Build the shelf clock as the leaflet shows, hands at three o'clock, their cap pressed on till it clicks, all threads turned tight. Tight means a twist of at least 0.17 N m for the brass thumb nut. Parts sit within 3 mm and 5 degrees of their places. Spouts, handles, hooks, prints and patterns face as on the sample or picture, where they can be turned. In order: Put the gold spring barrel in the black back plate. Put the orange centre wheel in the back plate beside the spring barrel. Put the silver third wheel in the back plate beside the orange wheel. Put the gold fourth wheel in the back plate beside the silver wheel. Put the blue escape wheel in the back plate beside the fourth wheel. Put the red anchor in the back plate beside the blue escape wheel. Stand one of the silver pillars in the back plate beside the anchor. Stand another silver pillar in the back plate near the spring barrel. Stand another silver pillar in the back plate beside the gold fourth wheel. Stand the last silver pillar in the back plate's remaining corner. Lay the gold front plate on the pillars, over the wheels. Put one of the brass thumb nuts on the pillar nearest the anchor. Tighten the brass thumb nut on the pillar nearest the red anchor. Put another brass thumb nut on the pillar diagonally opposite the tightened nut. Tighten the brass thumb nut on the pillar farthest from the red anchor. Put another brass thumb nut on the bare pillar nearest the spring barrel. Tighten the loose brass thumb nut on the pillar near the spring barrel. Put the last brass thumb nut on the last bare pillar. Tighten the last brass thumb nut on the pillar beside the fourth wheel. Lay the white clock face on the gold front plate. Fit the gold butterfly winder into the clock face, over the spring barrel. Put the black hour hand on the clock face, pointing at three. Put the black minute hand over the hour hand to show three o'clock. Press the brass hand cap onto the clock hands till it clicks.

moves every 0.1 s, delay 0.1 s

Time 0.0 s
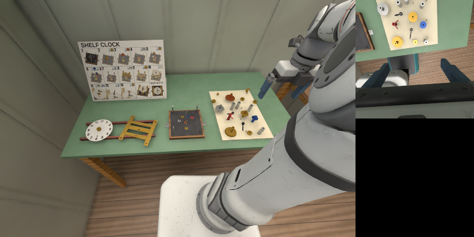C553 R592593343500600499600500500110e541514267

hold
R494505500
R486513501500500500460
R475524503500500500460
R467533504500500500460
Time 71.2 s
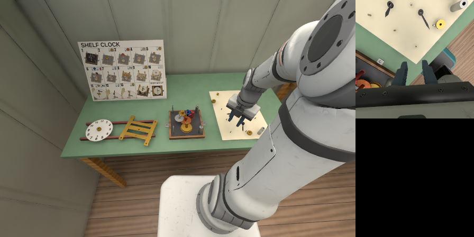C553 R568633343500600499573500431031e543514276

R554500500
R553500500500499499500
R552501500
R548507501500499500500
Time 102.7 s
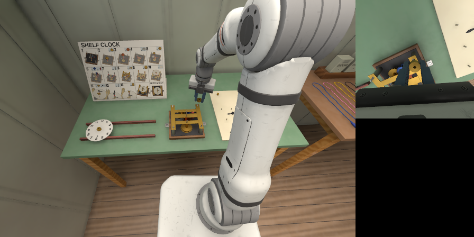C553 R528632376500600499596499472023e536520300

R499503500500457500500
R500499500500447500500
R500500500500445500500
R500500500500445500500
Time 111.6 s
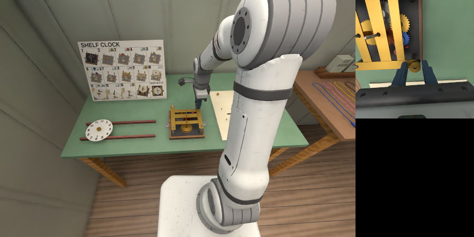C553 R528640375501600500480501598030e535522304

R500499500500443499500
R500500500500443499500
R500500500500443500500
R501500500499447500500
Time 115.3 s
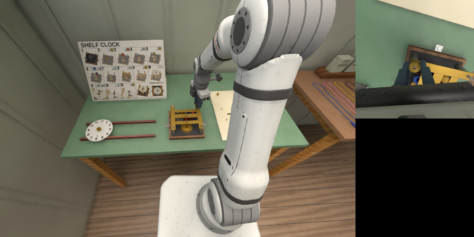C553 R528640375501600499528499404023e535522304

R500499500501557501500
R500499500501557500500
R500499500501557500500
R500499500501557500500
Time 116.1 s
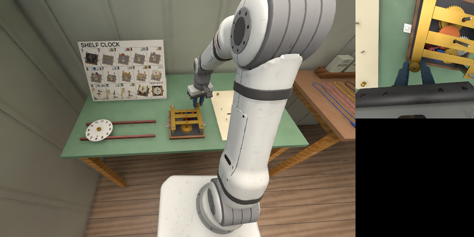C553 R528640375501600500405500468023e535522304

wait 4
R500498500
hold
hold
R500498500500500499510
R500498500500500499507
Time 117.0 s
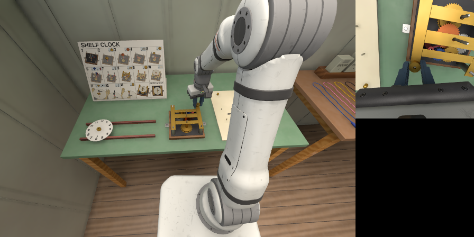C553 R528640375500600500405500470023e535522304

hold
R500499499500500500500
R500500499500488500500
R500500500500466500500
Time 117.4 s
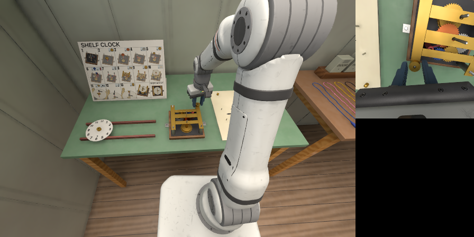C553 R528640376501600500405501470030e535522304

R500500500500449500500
R500500500499443499500
R500500499499443499500
R500500500499443500500
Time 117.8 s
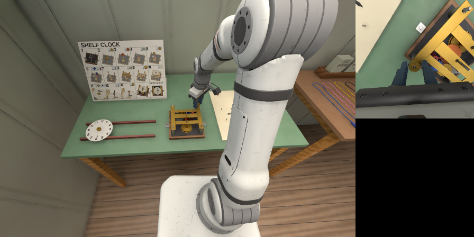C553 R528640375501600500441501419030e535522304

R500500500500443500500
R500500500500443500500
R500500500500443500500
R500500500499443499500
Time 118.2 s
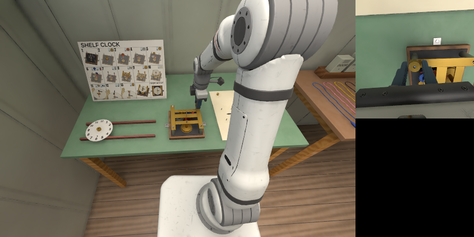C553 R528640375501600500521500402030e535522304

R500500500499443499500
R500499500499443500500
R500499500500443500500
R500500500500443500500
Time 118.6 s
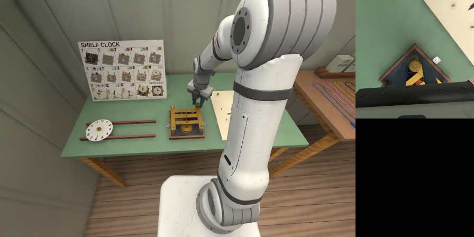C553 R528640376501600500586499450030e535522304

R500500499499443499500
R500500500499443499500
R500500500500443500500
R500500500500443500500
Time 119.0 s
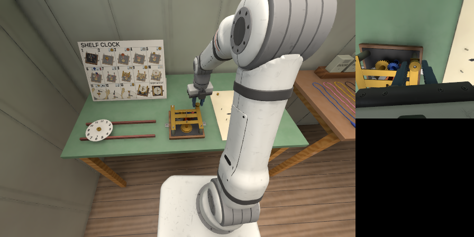C553 R528640375501600500595499531030e535522304

R500500500500443499500
R500500500499443499500
R500500500499443500500
R500499500500443500500
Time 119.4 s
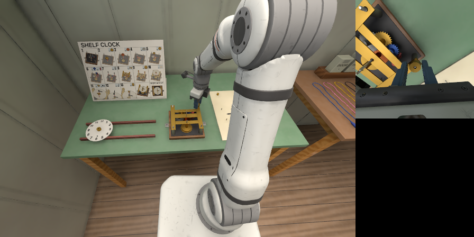C553 R528640376501600500541500591030e535522304

R500499500500443500500
R500500499500443499500
R500500500500443499500
R500500500499443500500
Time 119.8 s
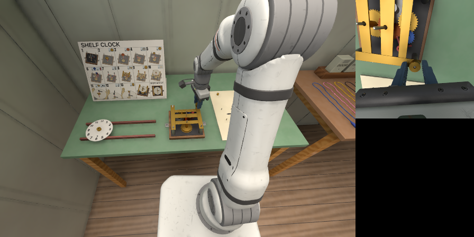C553 R528640375501600500460500592030e535522304

R500499500499443500500
R501500500500443500500
R500500500500456500500
R500500500500478500500
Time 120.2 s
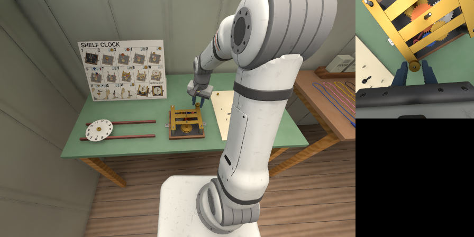C553 R528640375501600500405501532030e535522304

R500500500
hold
R500499499500500500492
R500500500
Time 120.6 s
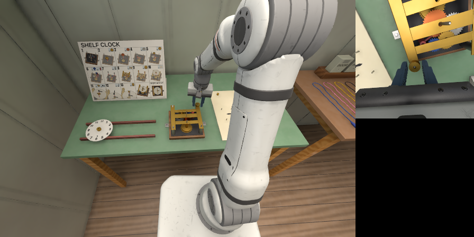C553 R528640376501600500401501512030e535522304

hold
R500500500500500500492
hold
hold
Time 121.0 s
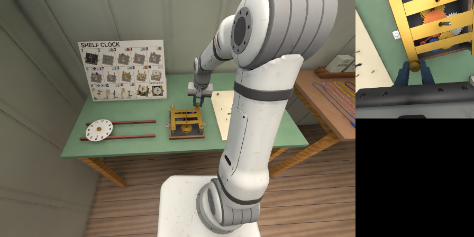C553 R528640375501600500401501512022e535522304

R500500500500513500500
R500500500500535500500
R500500500500551500500
R500500500501556500500
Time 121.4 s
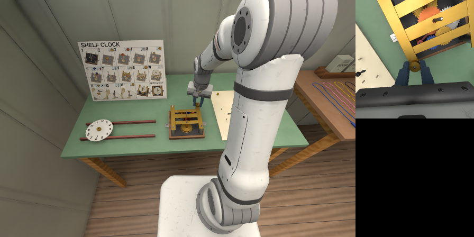C553 R528640375501600500406501535022e535522304

R500500500501557500500
R500500500501557500500
R500500500501557501500
R500500500501557501500
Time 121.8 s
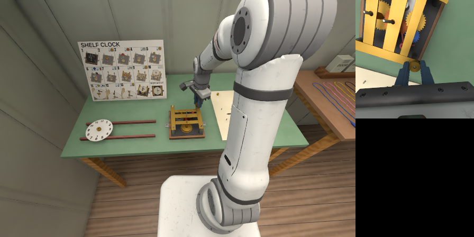C553 R528640375502600500462501593022e535522304

R500500500501557501500
R500500499501557501500
R500500499501557501500
R500500499501557500500
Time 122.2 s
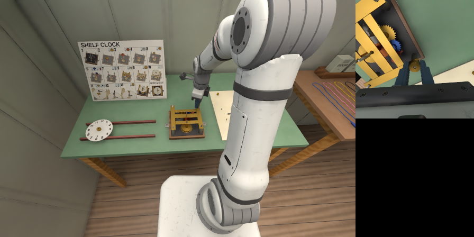C553 R528640375501600500543500590022e535522304

R500500499501557500500
R500500499501557500500
R500500499501557500500
R500500499501557500500
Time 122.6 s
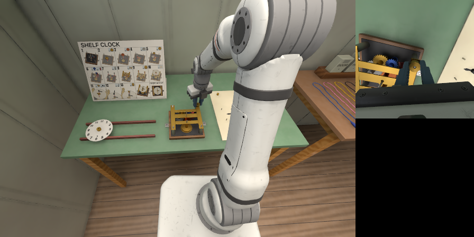C553 R528640376501600500596499528022e535522304

R500500499501557500500
R500500499501557501500
R499500499501557501500
R499499499500557501500
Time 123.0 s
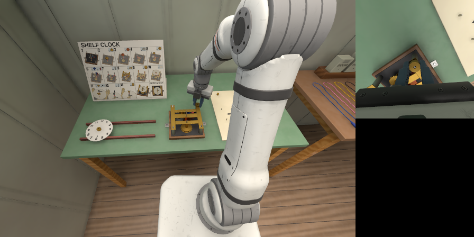C553 R528640376501600500585499448022e535522304

R499499499500557501500
R499499499501557501500
R499499499501557501500
R499499499501557501500
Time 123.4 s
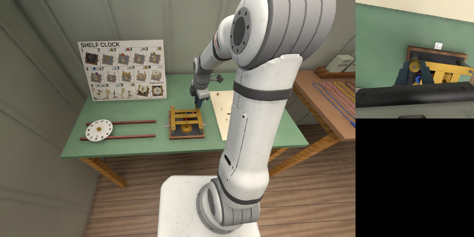C553 R528640375502600499519499402022e535522304

R499499500501557501500
R499499500501558501500
R499499500502558500500
R499499500502557500500
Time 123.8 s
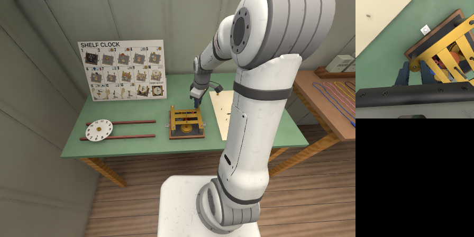C553 R528640375501600499439500421022e535522304

R499499500501544500500
R499499500501522500500
R499499500501506500500
hold
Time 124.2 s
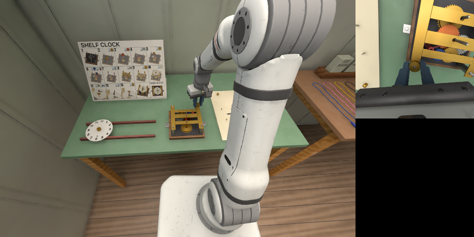C553 R528640375501600499405501470022e535522304

hold
R499499500501500500510
R500499500501500500509
hold
hold
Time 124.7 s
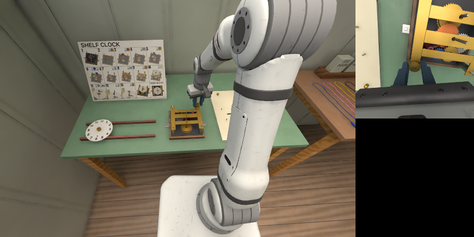C553 R528640375501600500404501471030e535522304

R500500500500487500500
R499500500500466500500
R500500500500451500500
R500500500500446499500
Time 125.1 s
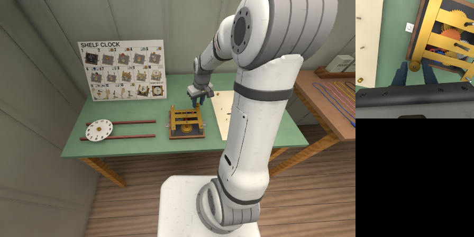C553 R528640375501600500413501450031e535522304

R500500500499445499500
R500499500499444500500
R500500500499444500500
R500500500500445500500
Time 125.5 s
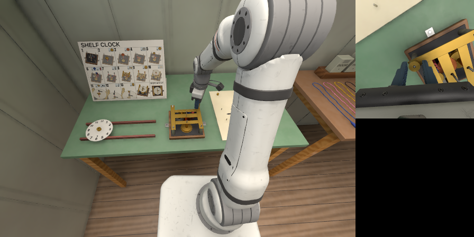C553 R528640375501600500476500403031e535522304

R500500500500445500500
R500499500500445499500
R500499499500445499500
R500500499499445500500
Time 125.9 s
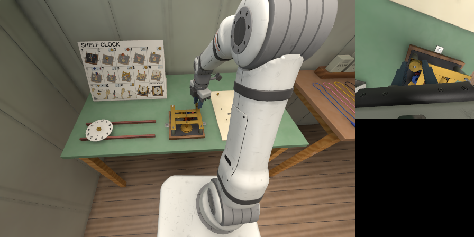C553 R528640376501600500553500416031e535522304

R501500500499445500500
R500500501499445499500
R500500500500445499500
R500500500500445500500
